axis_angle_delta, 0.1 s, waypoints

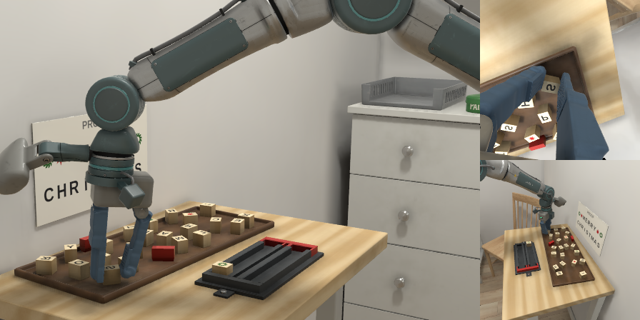R 670 345 28, 7 7 -100, 70 71 10, 24. Camera 57 1133 394, 44 -88 -20, -89 -45 1

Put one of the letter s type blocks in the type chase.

position: 0.0 0.1 0.9; rotation: 0.56 -0.83 -0.03 0.1; gripper: 1.5
